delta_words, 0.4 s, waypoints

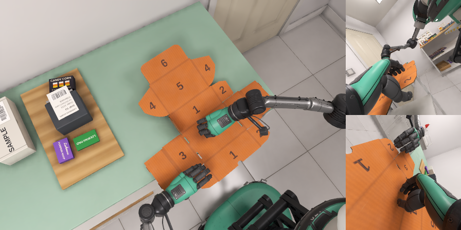R 156 943 299, -27 93 24, -76 -5 -65, 20, tips 15 29 124, 21 64 125, 4 64 126, -12 65 122, -28 67 109. L 119 947 107, 56 73 40, -59 69 -42, 64, tips 14 -7 124, 21 -86 125, 4 -87 125, -13 -87 122, -28 -89 109. Base. Camera 962, 2 94 35, 100 -2 0

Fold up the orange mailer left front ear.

R down 14 tipright 1 open 7t500500500i502513502m500500500l500501500 L right 27 up 30 away 24 tipnear 1 close 1t500500500i500501500m500500500r500500500l500500500 B500500500
